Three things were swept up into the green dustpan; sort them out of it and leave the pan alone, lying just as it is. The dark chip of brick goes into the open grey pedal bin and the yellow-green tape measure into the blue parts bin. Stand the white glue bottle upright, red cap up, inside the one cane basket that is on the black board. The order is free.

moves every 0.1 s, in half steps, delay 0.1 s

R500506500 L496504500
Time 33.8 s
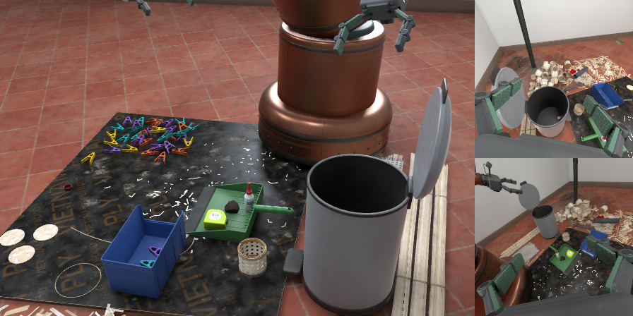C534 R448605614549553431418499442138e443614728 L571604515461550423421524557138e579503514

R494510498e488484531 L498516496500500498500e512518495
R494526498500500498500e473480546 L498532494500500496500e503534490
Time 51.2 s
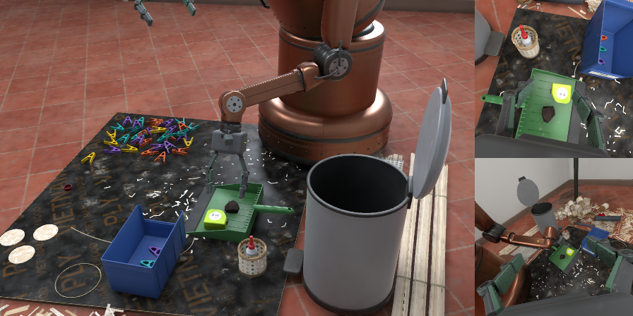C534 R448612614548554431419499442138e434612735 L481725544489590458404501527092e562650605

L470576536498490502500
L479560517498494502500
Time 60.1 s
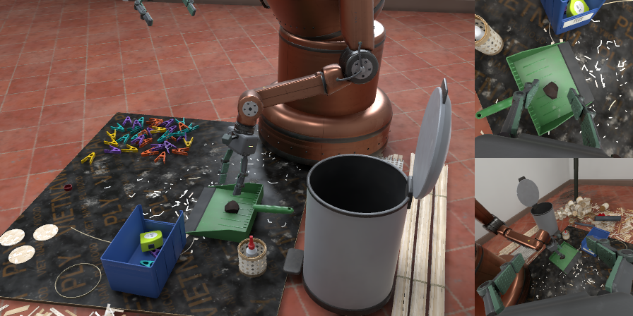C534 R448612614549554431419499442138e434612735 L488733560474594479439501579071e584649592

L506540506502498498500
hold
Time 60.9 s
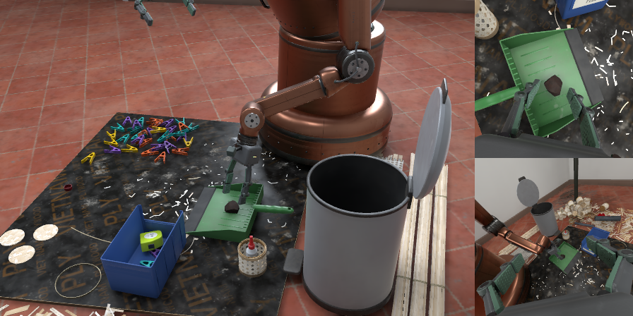C534 R448612614548554431419499442138e434612735 L489744560476595479435500576068e580649593

L492550496500496500500e505500514
L494540496e509500515
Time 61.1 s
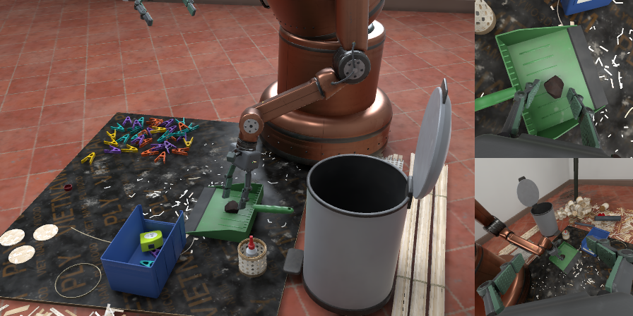C534 R448612614548554431419499442138e434612735 L488748560476595479434500575068e577650593

L496528498
hold
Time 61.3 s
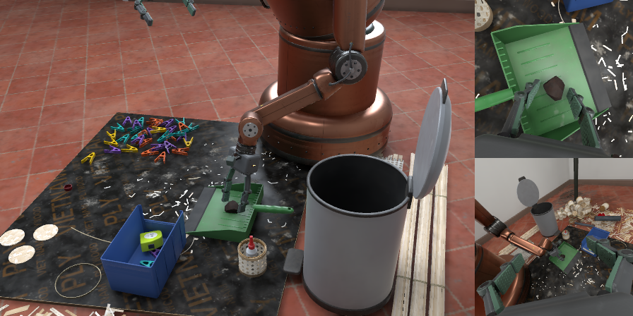C534 R448612614548554431419499442138e434612735 L488751560476595479433500574068e576650593

hold
hold
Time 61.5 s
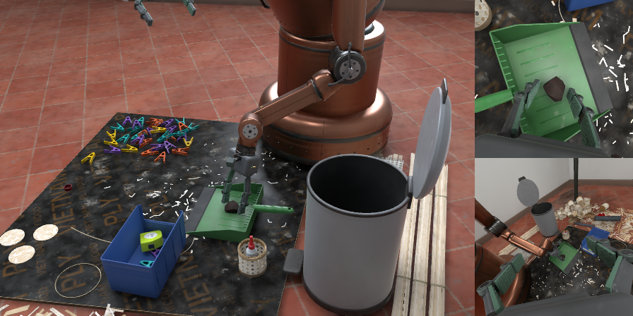C534 R448612614548554431419499442138e434612735 L488751560476595479433500574068e576650593

L500506502500500500470
hold
hold
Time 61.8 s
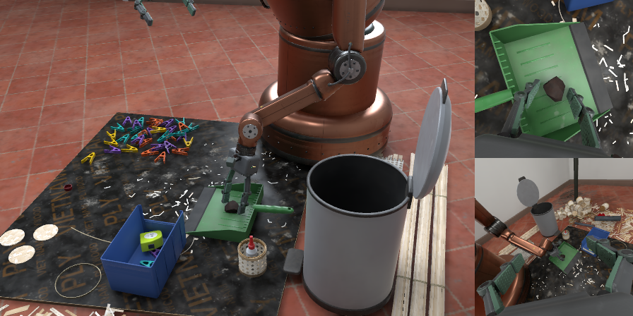C534 R448612614549554431419499442138e434612735 L488751560476595478433500574063e576650593

hold
hold
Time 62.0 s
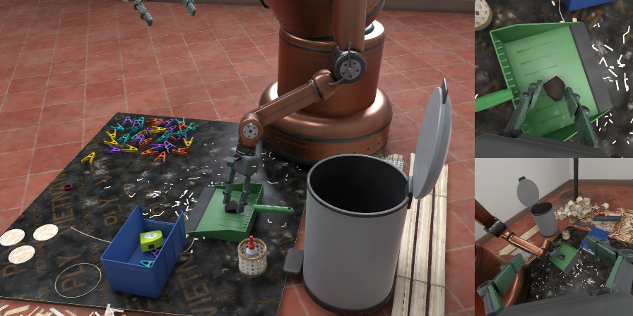C534 R448612614549554431419499442138e434612735 L488751560476595478433500574050e576650593

hold
hold
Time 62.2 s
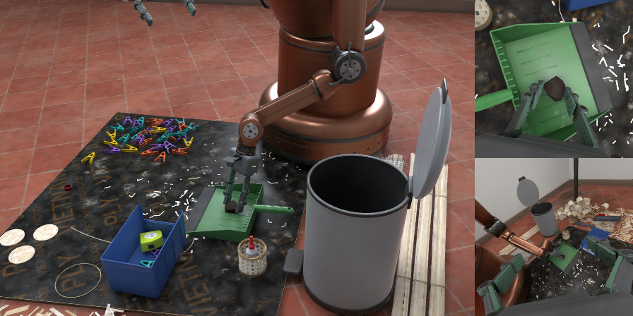C534 R448612614549554431419499442138e434612735 L488751560476595478433500574050e576650593

hold
hold
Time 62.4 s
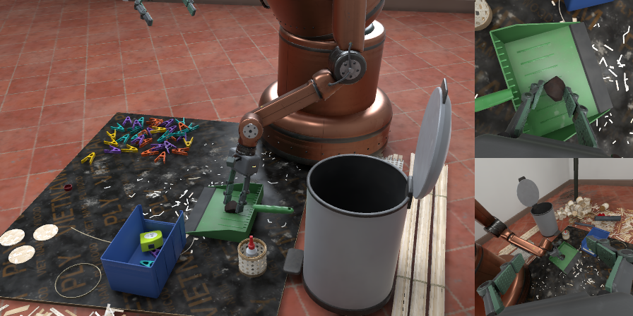C534 R448612614549554431419499442138e434612735 L488751560476595478433500574049e576650593

hold
L502474500
L506438498502498500500
L517402491502494500500e585486513
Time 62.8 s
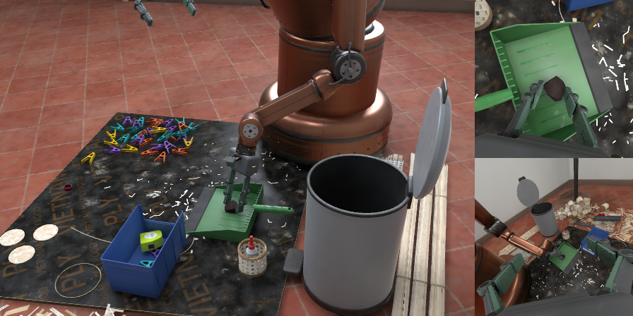C534 R448612614549554431419499442138e434612735 L489748560476595478433500574049e578650593

L525386482504492500500e589482513
L536380468504490502500e591480512
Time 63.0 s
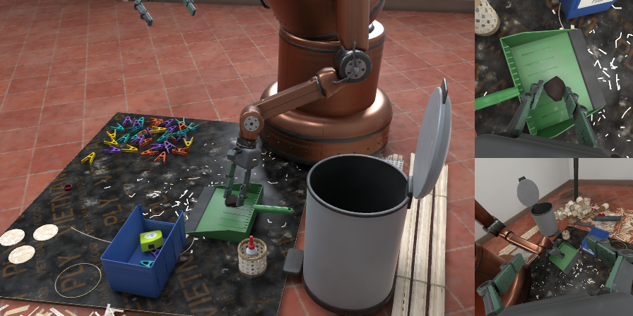C534 R448612614549554431419499442138e434612735 L490739559476595479432499573049e584649594

L541378458504488502500e588478505
L549382451504486502500e584478501
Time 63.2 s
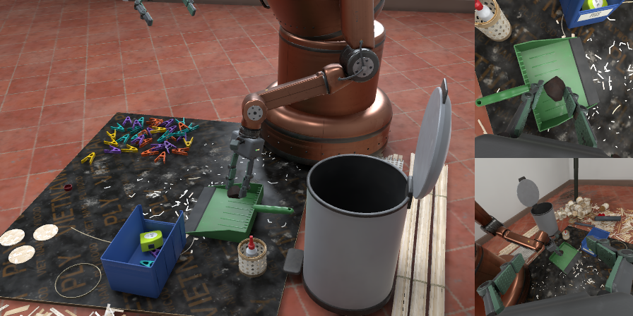C534 R448612614549554431419499442138e434612735 L493729557476595479430497571049e589648594

L551384447504484500500e578478497
L554388441504484500500e572476494
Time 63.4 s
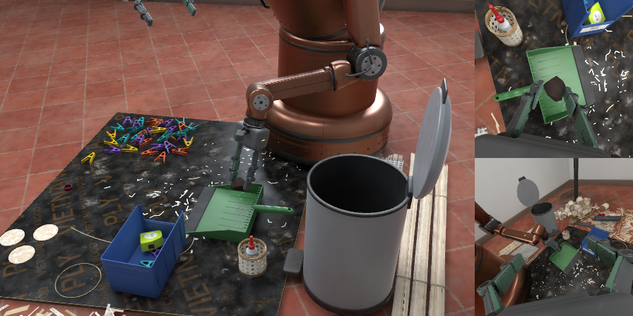C534 R448612614549554431419499442138e434612735 L497718553475595479427496568049e594646593

L556390437504484502500e569476492
L558394433506484502500e567474490
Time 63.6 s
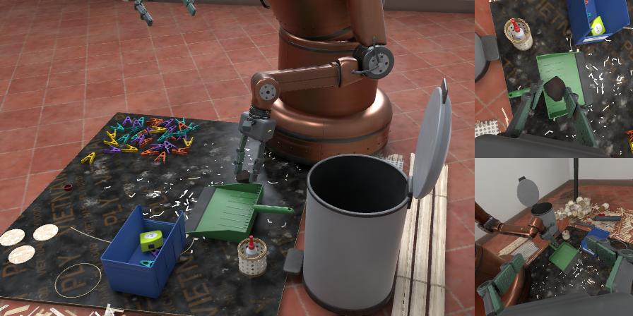C534 R448612614549554431419499442138e434612735 L502708548476595479424495564049e597645591

L560398432506482502500e563474486
L562400430506482502500e559474484
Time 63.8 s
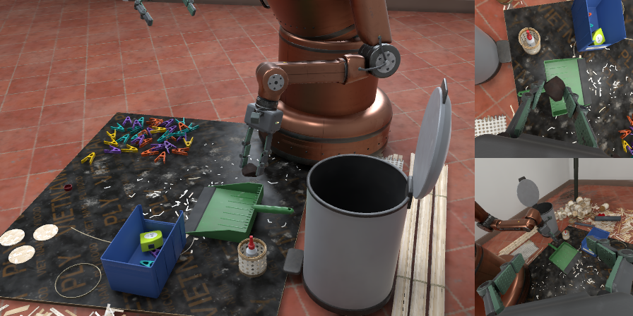C534 R448612614549554431419499442138e434612735 L507699542476595480421493561049e601644589

L565404426506482502500e557474481
L567408424506482502500e555474479
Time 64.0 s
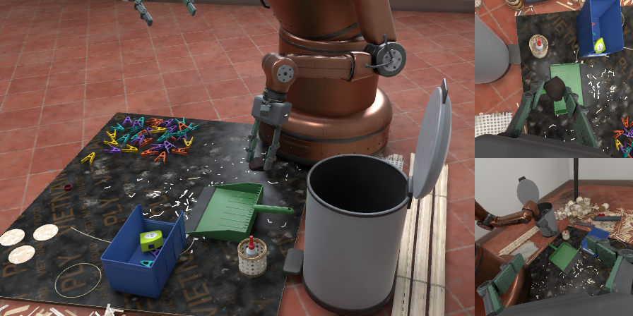C534 R448612614549554431419499442138e434612735 L513690536476595480418491556049e604642586

L569410420504482502500e554472475
L571414418504482502500e552470473
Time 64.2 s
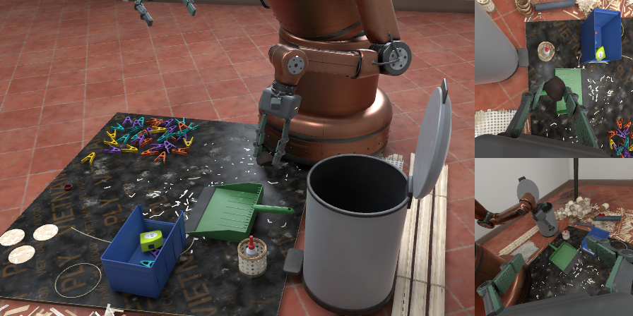C534 R448612614549554431419499442138e434612735 L518682530476595481415489551049e606641583

L571418416504482502500e550468471
L573424412506484502500e550466471
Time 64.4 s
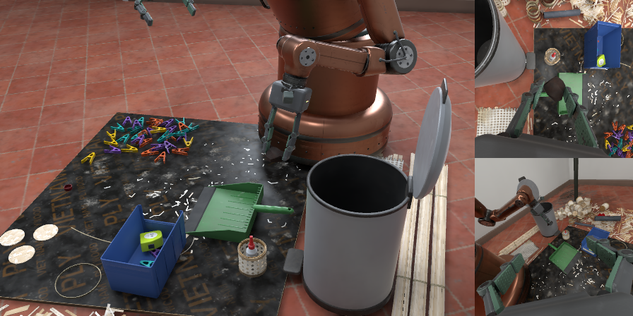C534 R448612614549554431419499442138e434612735 L525674523476595480412488547049e609639579

L576430410506484502500e548466471
L580436407504484502500e567448460
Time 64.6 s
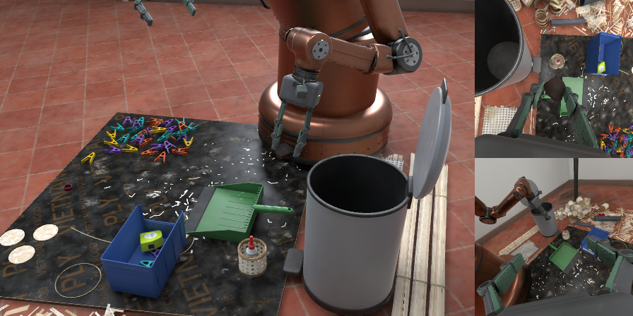C534 R448612614548554431419499442138e434612735 L531667516476595481410486542049e611637575

L582444405504484502500e579438457
L584452401504484502500e576438463
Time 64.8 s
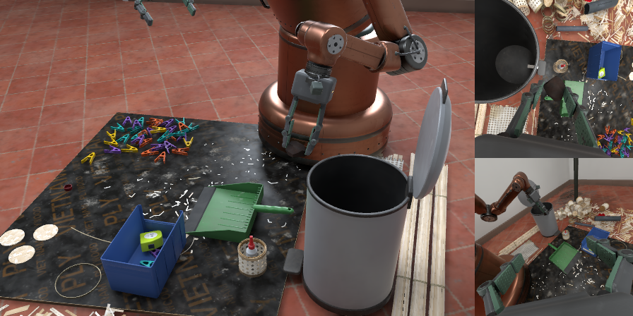C534 R448612614549554431419499442138e434612735 L538662508476595481409485538049e615633570

L584464399504486502500e578432469
L582484401502488502500e577430479
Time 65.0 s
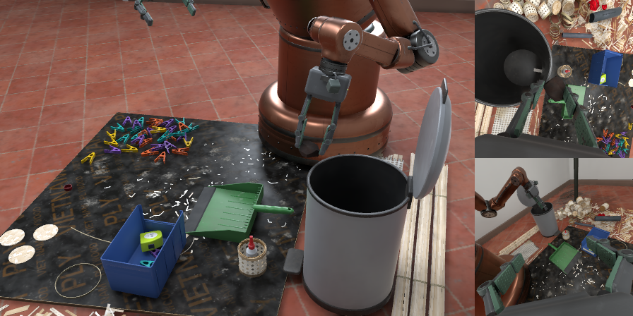C534 R448612614549554431419499442138e434612735 L545657500476595481407484534049e619628565

L576504408502488502500e567442492
L558526429e545466511
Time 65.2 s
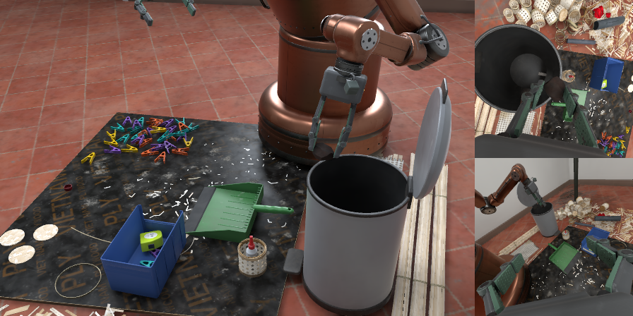C534 R448612614548554431419499442138e434612735 L553656492477595482406483530049e624623561

L539540452500492502500
L519536477
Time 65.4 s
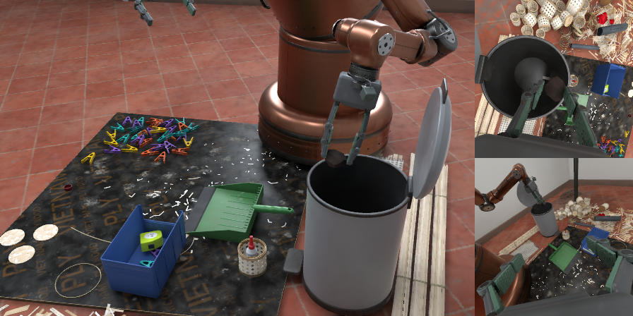C534 R448612614548554431419499442138e434612736 L558658486476595482406482528049e625622561

hold
hold
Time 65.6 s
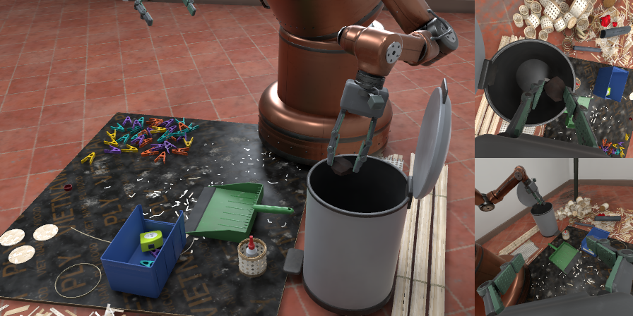C534 R448612614548554431419499442138e434612735 L559660484476595481405482527049e625622562

hold
L498506498502500500500
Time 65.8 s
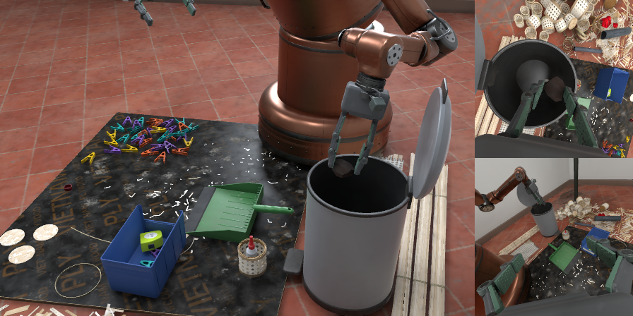C534 R448612614549554431419499442138e434612735 L559661484476595480405482526049e625622562

hold
hold
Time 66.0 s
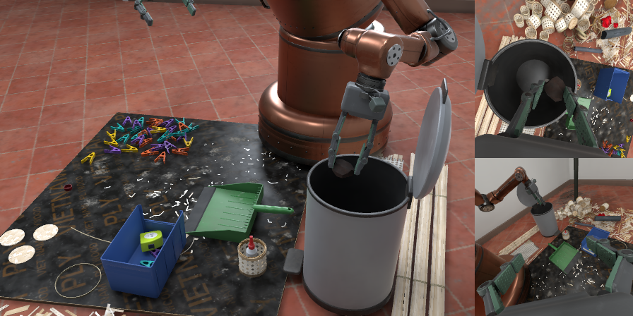C534 R448612614549554431419499442138e434612735 L559661484477595481405482526049e625622562

L498504500
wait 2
L498502500
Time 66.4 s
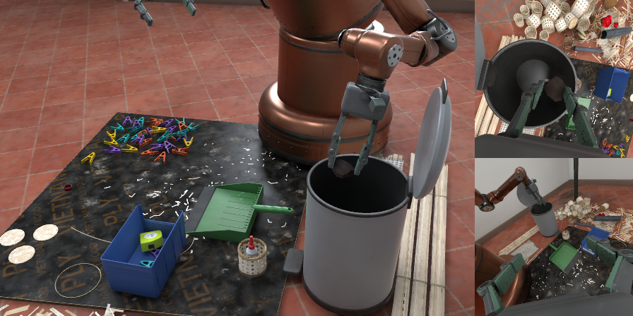C534 R448612614549554431419499442138e434612735 L559661484477595481405482526049e625622562

hold
hold
L504534504506500498500
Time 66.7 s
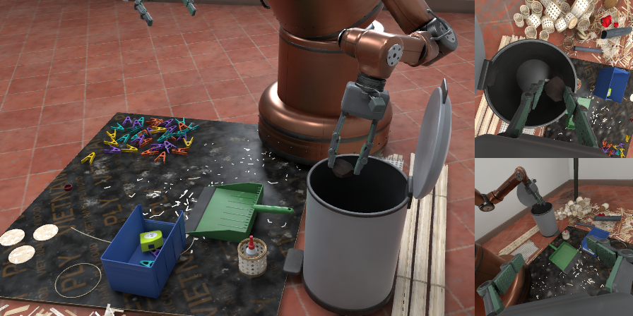C534 R448612614549554431419499442138e434612735 L559661484477595481405482526049e625622562

L509566511512500495500e516500529
L513600517519502491500e511504525
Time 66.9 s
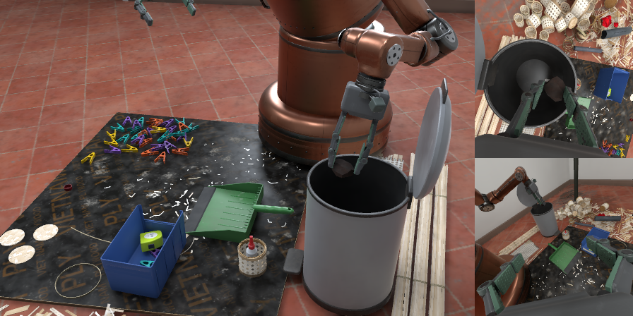C534 R448612614548554431419499442138e434612735 L560663485477596483405482526049e624623562

L515616519525502489500e503506516
L515626519527502488500e498504506
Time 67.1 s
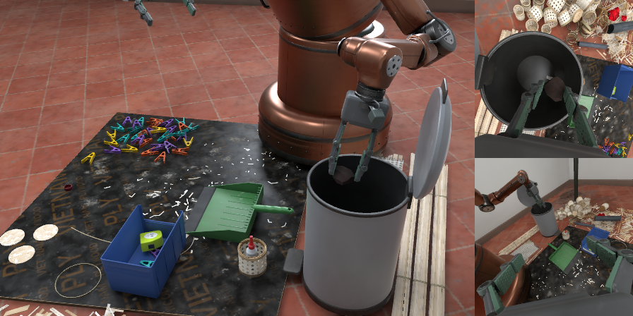C534 R448612614548554431419499442138e434612735 L561671486480597488405483526049e623624562

L513628515527502488500e492506500
L511630513523500489500e490510503
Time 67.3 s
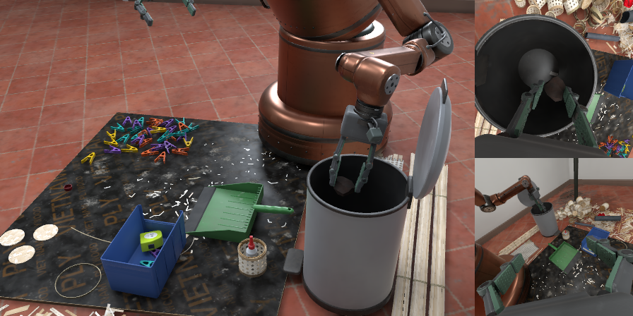C534 R448612614548554431419499442138e434612735 L562682488483598497405484525049e620625560

L507632508516500493500e489514511
L506634506e491518519
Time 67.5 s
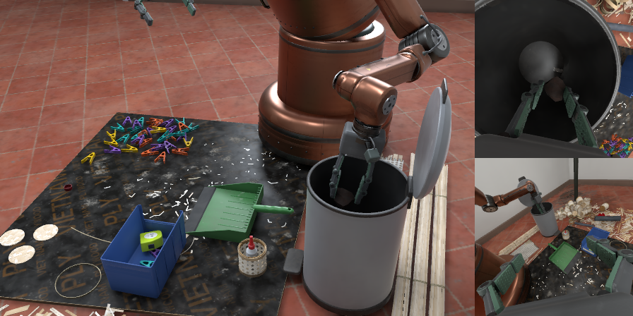C534 R448612614548554431419499442138e434612735 L563692489486599504404485524049e616627559

L504632504e490520525
L502626502e492520528
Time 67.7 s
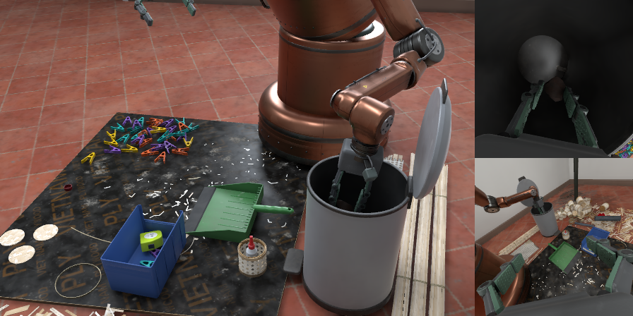C534 R448612614548554431419499442138e434612735 L564703489487599507404485524049e613629559

L500618502e490518525
L500604502e493514522
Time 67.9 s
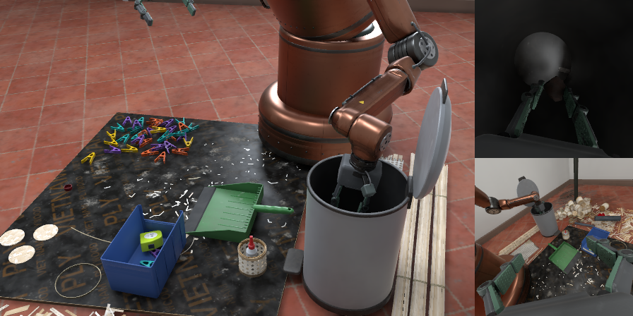C534 R448612614548554431419499442138e434612735 L564714489487599507404485524049e609631559

L500590500e497510518
L500572498e501508516
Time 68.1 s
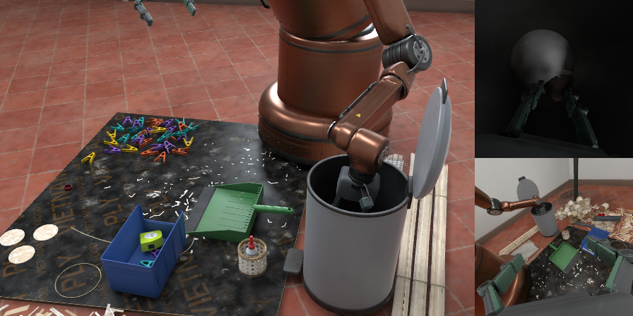C534 R448612614548554431419499442138e434612735 L564722490487599507404485524049e606633559

L500558498
L500538500
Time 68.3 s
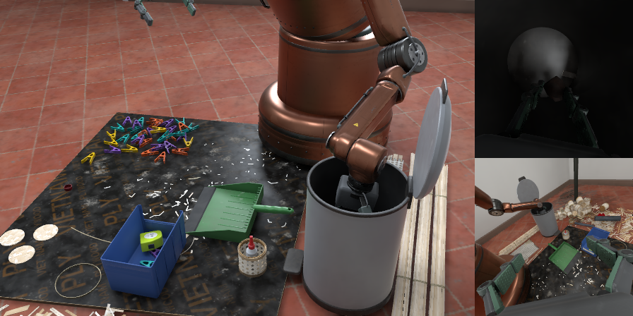C534 R448612614548554431419499442138e434612735 L564728490487599506404485524049e604634559

L500522500500500498500
hold
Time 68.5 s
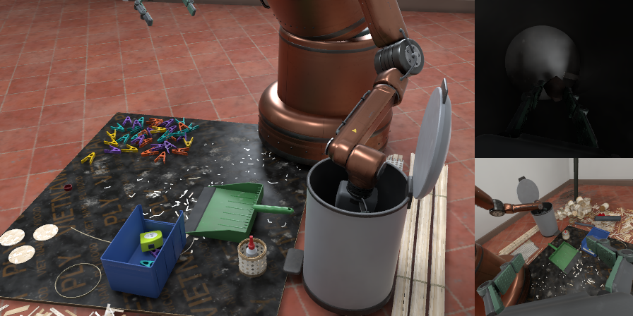C534 R448612614548554431419499442138e434612735 L564731490487599506404486524049e603635559

hold
hold
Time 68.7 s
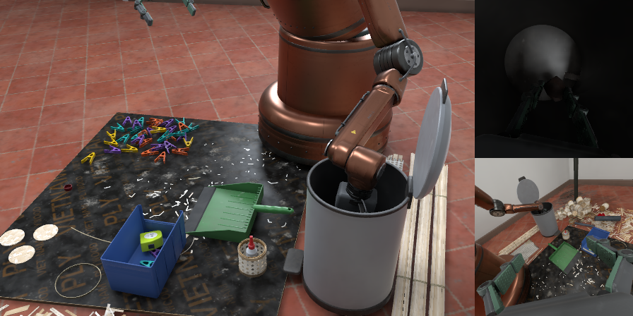C534 R448612614548554431419499442138e434612735 L564731490487599506404486524049e603635559

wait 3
L500506496
hold
